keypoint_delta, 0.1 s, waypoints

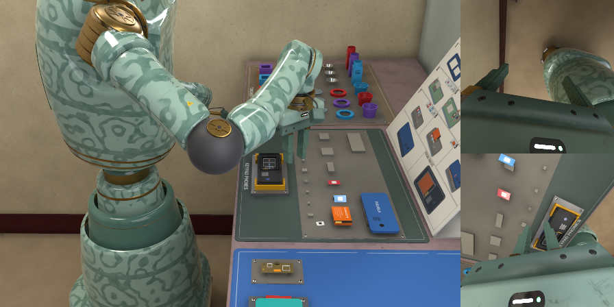R 120 567 937, -1 100 -1, -84 -1 -54, 26. L -129 863 1463, -1 100 -1, -3 -1 -100, 110. Base. Camera 1433, -2 51 86, 100 4 0

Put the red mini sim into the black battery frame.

R546505484488500514516501486 L500500500500500500500500500 B500500499
